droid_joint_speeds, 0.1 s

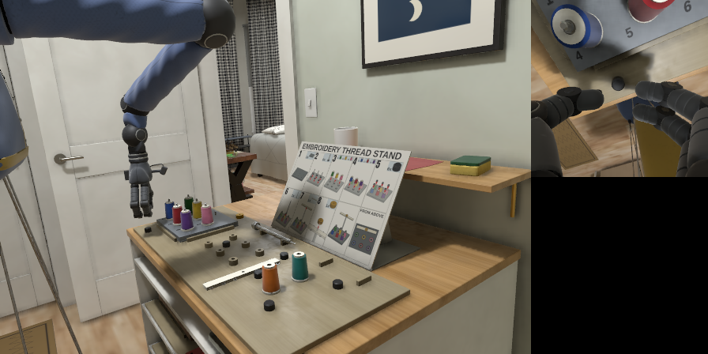R joints 90 0 -117 117 -66 -11 -48, 459 140 72, -1 -1 -100, -31 -95 1, 34, tips 0 -30 159, 15 27 160, -15 27 160. Torso joints 820. Camera 344 -1099 422, 40 89 -21, 90 -42 -8

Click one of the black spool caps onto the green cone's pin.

[-0.07, -0.01, -0.07, -0.02, 0.06, -0.15, -0.13, 0.78, 0.000, 0.000, 0.000, 0.000, 0.000, 0.000, 0.000, 0.000, 0.000, 0.000]
